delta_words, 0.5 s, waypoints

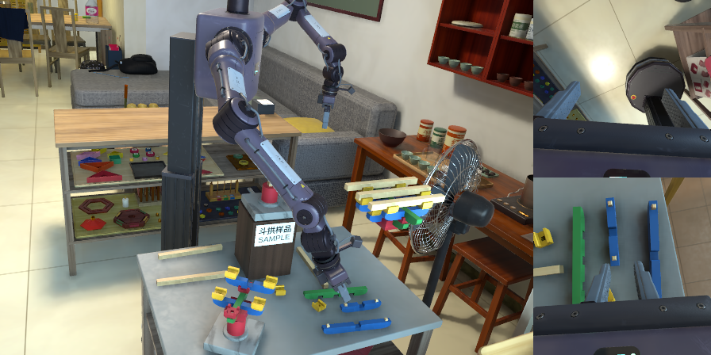R 284 773 1016, 47 87 15, 30 0 -95, 31. L 305 564 1886, 0 100 0, -14 0 -99, 110. Base. Camera 854, 4 41 91, 99 -10 0

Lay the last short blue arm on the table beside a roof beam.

R right 38 down 22 away 30 tipaway 0 L away 1 B500500500
